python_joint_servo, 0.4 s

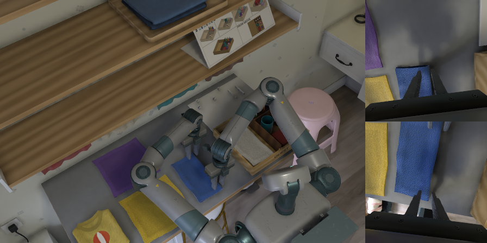R joints 112 12 -94 124 -73 73 -70, 389 48 30, 0 9 -100, 0 -100 -9, 32. L joints 102 18 -90 94 -80 97 -103, 593 44 31, 0 9 -100, 0 -100 -9, 32. Torso joints 548. Base. Camera -320 573 1588, 55 -30 -78, -57 -82 -8
right.servo_j([1.959, 0.218, -1.648, 2.170, -1.282, 1.280, -1.225])
right.gripper.move(0.032)
left.servo_j([1.772, 0.313, -1.579, 1.645, -1.399, 1.696, -1.806])
left.gripper.move(0.032)
torso.move(0.548)
base.move(0.000, 0.000, 0.000)

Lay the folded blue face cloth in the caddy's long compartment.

right.servo_j([1.957, 0.220, -1.651, 2.173, -1.284, 1.281, -1.226])
left.servo_j([1.770, 0.308, -1.579, 1.643, -1.400, 1.694, -1.803])
